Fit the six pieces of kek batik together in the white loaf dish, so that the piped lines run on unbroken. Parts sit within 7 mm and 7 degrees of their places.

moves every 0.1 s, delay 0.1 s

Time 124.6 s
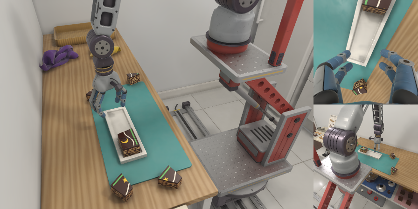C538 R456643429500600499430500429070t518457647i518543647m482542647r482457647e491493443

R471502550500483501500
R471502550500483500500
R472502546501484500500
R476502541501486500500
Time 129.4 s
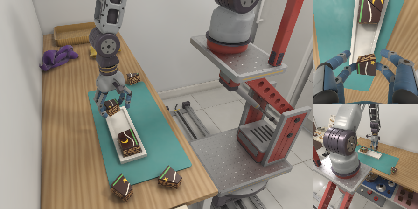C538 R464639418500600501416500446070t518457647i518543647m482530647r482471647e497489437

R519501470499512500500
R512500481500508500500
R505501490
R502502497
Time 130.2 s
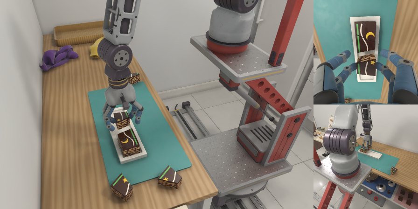C538 R473640404501600500407501463070t518457647i518543647m482530647r482471647e502490427

R500505501
R501511501500500501500
R501515500
R501516499
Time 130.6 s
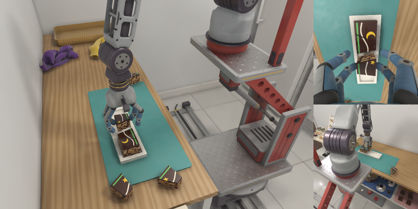C538 R473644404500600500407500463070t518457647i518543647m482530647r482471647e501493426

R500517498
R500515498
R501512497
R502509497
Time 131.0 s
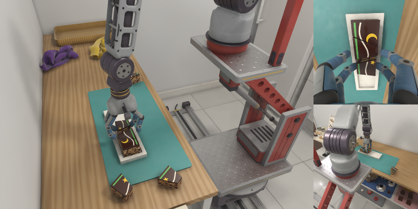C538 R473650403500600500407500463070t518457647i518543647m482530647r482471647e499497424

R501506498
R500503499
R500501499
hold
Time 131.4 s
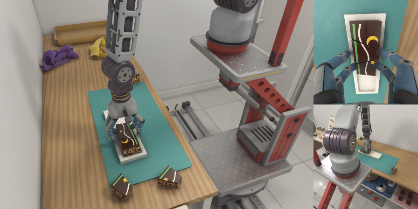C538 R473652403500600500407500463070t518457647i518543647m482530647r482471647e498500422

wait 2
R500500500m500501500r500499500
R500501500m500499500r500501500
Rt500499500i500501500m500501500r500499500
hold
Rt500498500i500502500m500501500r500499500
Rt500498500i500502500m500501500r500499500
Rt500497500i500503500m500503500r500497500
R500499500t500499500i500502500
R500494500i500501500
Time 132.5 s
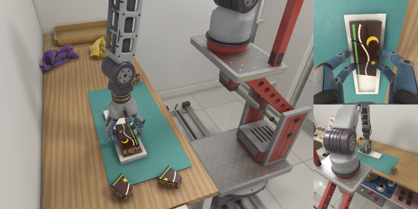C538 R473652403500600500407500463075t518454647i518545647m482534647r482468647e498500422

R500488500t500502500i500498500m500502500r500498500
R500481500t500503500m500502500r500498500
R501478499501499500500t500503500i500497500
R505482495501493500500m500502500r500498500
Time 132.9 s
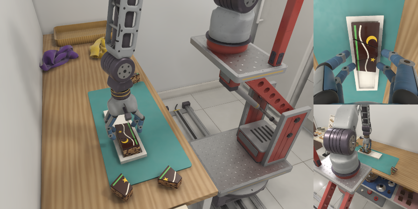C538 R473648402500600500407500463074t518455647i518545647m482536647r482465647e500496423

R510490490501485499500m500505500r500495500
R517496483502474499500m500506500r500492500
R522499476502465499500
R527500471502460498500
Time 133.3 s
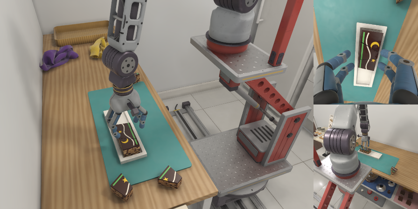C538 R479642397500600502421501439070t518457647i518543647m482541647r482459647e507492419

R529500469502457497500
R530500468502456497500
R530501469503456496500
R530501469502455496500
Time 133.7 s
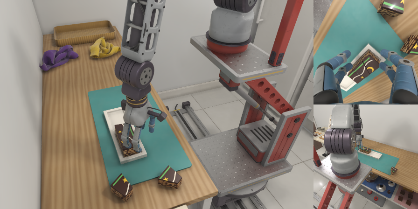C538 R491642384501600506473506404070t518457647i518543647m482543647r482457647e516494409

R530502469502455495500
R530501469502456495500
R529502469502457494500
R528502471501460494500
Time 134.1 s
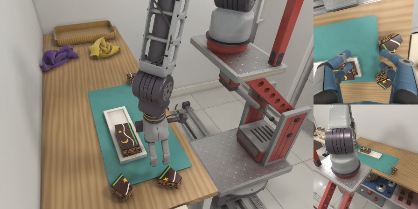C538 R504643371502599511537509408070t518457647i518543647m482543647r482457647e525497400

R524503474501464494500
R518502481500473496500
R512502488500483497500
R506502494500492498500
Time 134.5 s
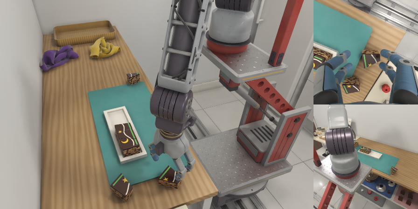C538 R513644362503599514575506435070t518457647i518543647m482543647r482457647e531500395

hold
R500501500
hold
hold
R501508501
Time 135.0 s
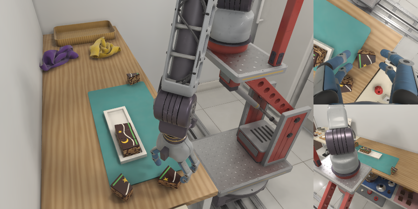C538 R514644361504599514578506438070t518457647i518543647m482543647r482457647e531500395

R502516501499500501500
R502520502
R502519502
R501516502
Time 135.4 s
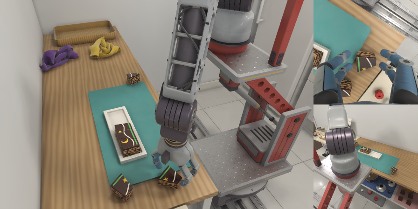C538 R515651361503599513578506438070t518457647i518543647m482543647r482457647e531505392

R501511502
R500505501
R500502500
hold
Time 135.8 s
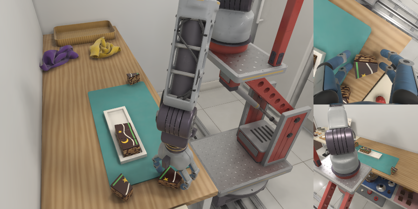C538 R515655362503599513578506438070t518457647i518543647m482543647r482457647e530507391

hold
Rm500489500r500512500
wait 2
Rm500495500
Rm500493499r500507499
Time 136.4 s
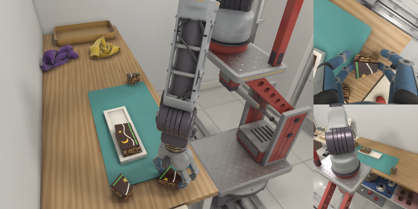C538 R515655362503599513578506438070t518457647i518543647m482534647r482466647e530507391

Rm500490498r500510498
Rm500489498r500511498
Rm500488498r500512498
Rm500487498r500513498
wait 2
R500492500
R499483501
R495473505500505501500
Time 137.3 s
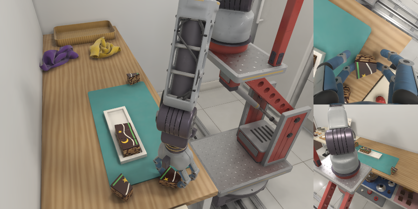C538 R515653362503599513578506438070t518457647i518543647m482531647r482469647e531505392

R490469511500513502500
R483471519499522503500
R477478526499530504500
R473486531499535504500
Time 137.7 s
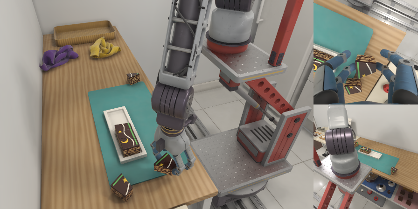C538 R511642366503599512566507425070t518457647i518543647m482530647r482470647e529496398

R471493532499537504500
R470498533499538504500
R471499533499539504500
R471500533499539504500
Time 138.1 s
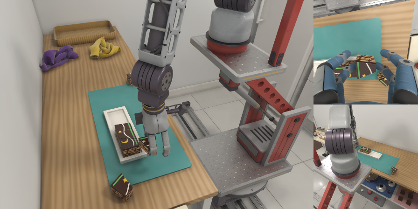C538 R499638379503600508518508402070t518457647i518543647m482530647r482470647e521491408

R471500532499538504500
R471501532499538503500
R471500532498538503500
R471501533498539503500
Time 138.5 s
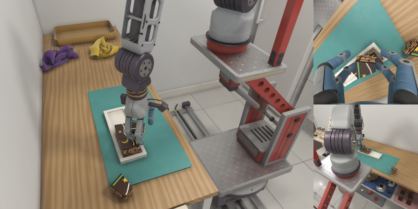C538 R487638393502600505462505408070t518457647i518543647m482530647r482470647e512489417

R472500532499538502500
R473501529499535502500
R477501526499531502500
R483501520499523501500
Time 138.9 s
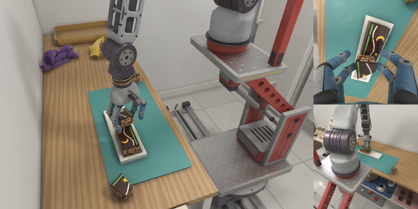C538 R473639408500600501416501447070t518457647i518543647m482530647r482471647e502489429

R489500513499515501500
R495501506
R498502502500502500500
hold
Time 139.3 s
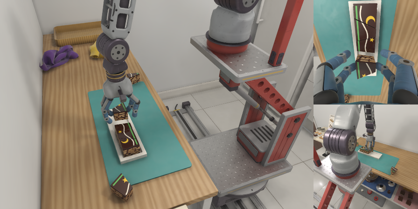C538 R469639413500600500407500463070t518457647i518543647m482530647r482471647e500489432

hold
hold
R500505500
R499511501
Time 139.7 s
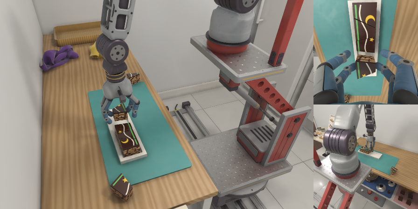C538 R469640413500600500407500464070t518457647i518543647m482530647r482471647e499490432

R499516501
R500517500
R501517498
R501516498
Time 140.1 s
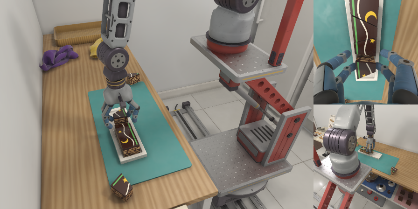C538 R469647413500600500407500464070t518457647i518543647m482530647r482471647e496494431

R501513497
R501509497
R501505497
R501503499
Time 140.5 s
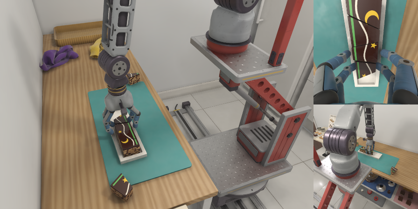C538 R470652412500600500407500464070t518457647i518543647m482530647r482471647e494499428

R500502499
hold
R500500500
hold
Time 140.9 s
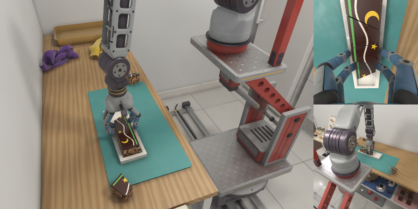C538 R470652411500600500407500464070t518457647i518543647m482529647r482471647e494500428

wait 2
Rm500501500r500499500
R500501500m500499500r500501500
Rt500499500i500501500m500501500r500499500
hold
Rt500498500i500502500m500501500r500499500
Rt500498500i500502500m500501500
Rt500497500i500503500m500503500r500497500
R500499500t500499500i500502500
R500494500i500501500
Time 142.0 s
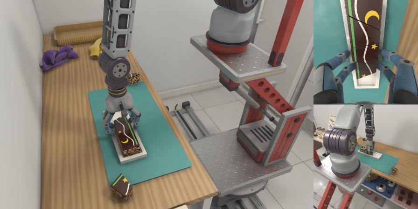C538 R470653411500600500407500464075t518454647i518545647m482533647r482467647e494500428

R500488500t500502500i500499500m500502500r500498500
R500481500i500498500m500502500
R500477502t500503500i500497500
R501481510499500500500r500498500
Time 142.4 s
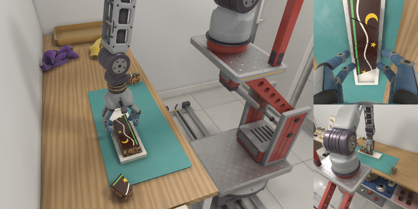C538 R470647411500600500407500464074t518455647i518545647m482536647r482465647e497494430

R501489521499499500500m500504500r500495500
R501496536498498499500m500507500r500493500
R502499550497497499500
R503500560497498499500
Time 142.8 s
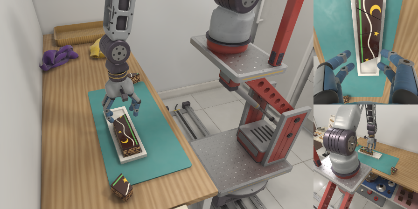C538 R470642423501600498408500462070t518457647i518543647m482540647r482460647e495490440

R503500563497498499500
R503500564497499498500
R503501564497499498500
R504502564497500499500
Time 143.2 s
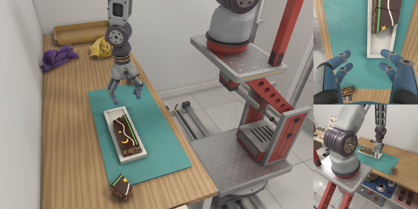C538 R471642446502600494408499460070t518457647i518543647m482543647r482458647e490488456

R504502564497501499500
R504503564497501499500
R503503563497501499500
R503503559498501499500
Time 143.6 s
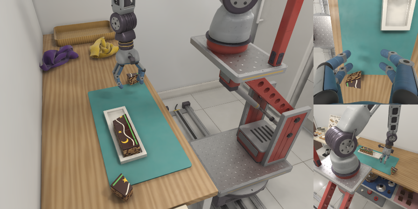C538 R472643476504599488408499461070t518457647i518543647m482543647r482458647e488488486

R503503552498501498500
R502502538
R502502524
R501502511500500500500
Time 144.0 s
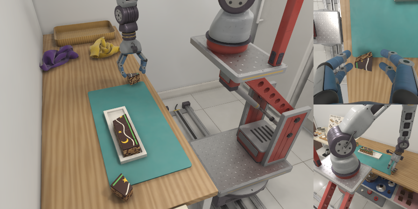C538 R473644496506599485407499462070t518457647i518543647m482543647r482458647e489490501

R500503504
hold
hold
hold
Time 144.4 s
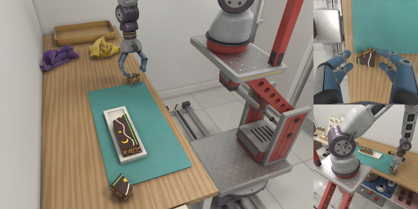C538 R473645498506599484407499463070t518457647i518543647m482543647r482458647e489490502

R501507499500501500500
R502514499501502500500
R501518499
R501518498
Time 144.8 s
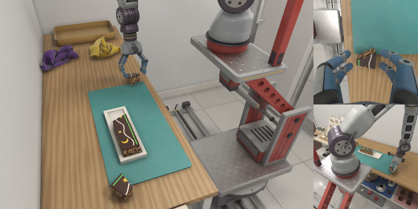C538 R474648497505599485407500464070t518457647i518543647m482543647r482458647e487493502

R501515498
R501510498
R500504499500501500500
hold
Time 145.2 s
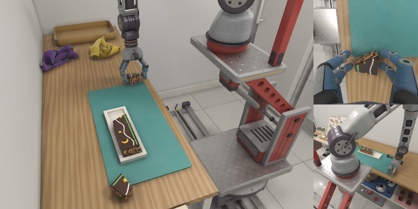C538 R474654497505599485407500464070t518457647i518543647m482543647r482458647e484498503

hold
Rm500492500r500510500
Rm500489500r500511500
hold
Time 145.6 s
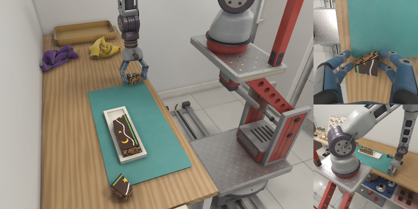C538 R474654497505599485406500465070t518457647i518543647m482537647r482464647e483499503

hold
Rm500492499r500505499
Rm500488498r500507499
Rm500487498r500509498
Rm500487498r500511498
Rm500487498r500512498
Rr500513498
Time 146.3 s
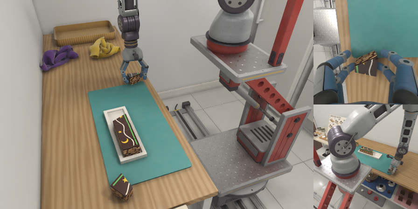C538 R474654497505599485406500465070t518457647i518543647m482531647r482467647e483499503

hold
hold
R500493500
R499484499
R499475492
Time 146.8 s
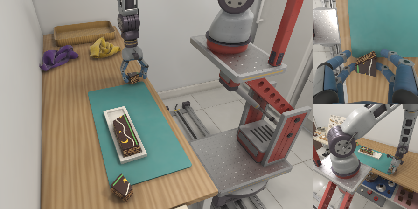C538 R474652497506599485406500465070t518457647i518543647m482530647r482469647e484498503

R498470482501499500500
R496472468502498501500
R494479456503498501500
R494488448503499501500
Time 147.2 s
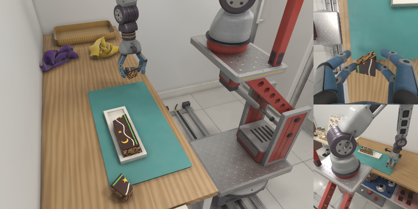C538 R473641487505599487407500463070t518457647i518543647m482530647r482470647e489487494

R494493446503499501500
R494497445503498501500
R493499445503499502500
R493500444503500502500
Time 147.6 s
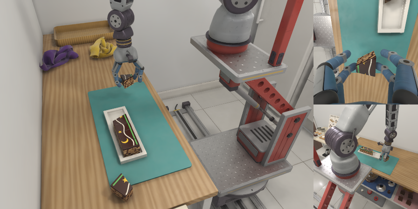C538 R470639461503600493408500461070t518457647i518543647m482529647r482470647e491484468

R493500444502500501500
R493500445502501501500
R493500446503501501500
R493500449503502501500
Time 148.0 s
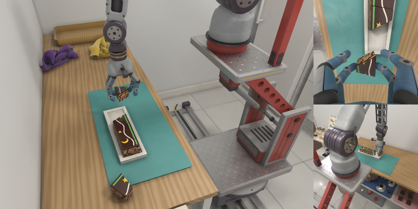C538 R468639440501600497408500462070t518457647i518543647m482529647r482470647e493486454

R494500455502502501500
R496500467501502501500
R498501479501501501500
R499502490
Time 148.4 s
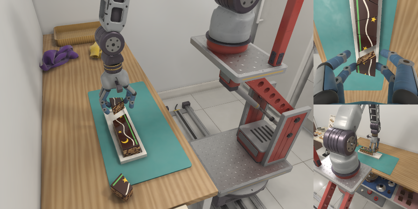C538 R465639423500600500407500464070t518457647i518543647m482529647r482470647e496488439

R499502496
hold
hold
hold
hold
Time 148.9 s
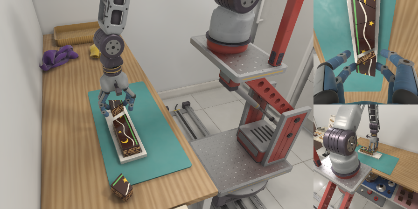C538 R465640422500600500407500464070t518457647i518543647m482529647r482470647e496489438

hold
R500500501
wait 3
R500505501
R500511501
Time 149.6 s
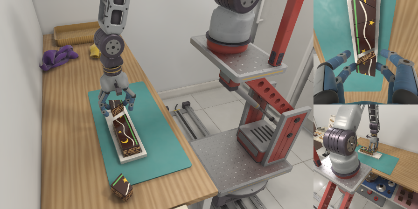C538 R465640422500600500407500464070t518457647i518543647m482529647r482470647e496489439

R500515500
R500516499
R500515499
R501514498
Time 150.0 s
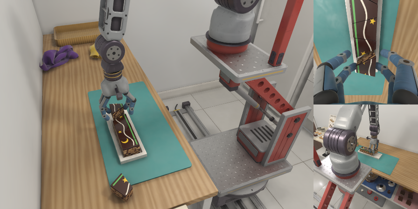C538 R465645422500600500407500464070t518457647i518543647m482529647r482470647e493494437

R501511497
R501509497
R501506498
R501504498
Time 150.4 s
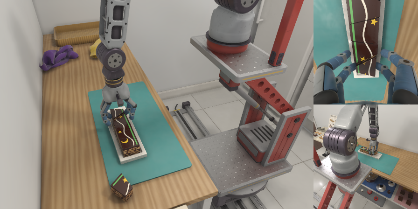C538 R465650421500600500407500464070t518457647i518543647m482529647r482470647e491498435

hold
hold
hold
Rm500501500r500499500
R500501500m500499500r500500501
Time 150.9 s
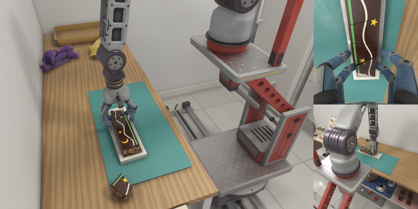C538 R466652421500600500407500464070t518457647i518543647m482529647r482470647e491499435

Rt500499500i500501500m500501500r500499500
hold
Rt500498500i500502500m500501500r500500499
Rt500498500i500502500m500501500
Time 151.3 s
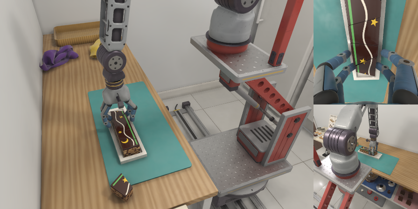C538 R466652421500600500407500464072t518456647i518544647m482531647r482468647e491499434

Rt500497500i500503500m500503500r500498500
R500499500t500498500i500502500m500503500r500498500
R500494500t500501500i500501500m500502500r500498500
R500488500i500499500
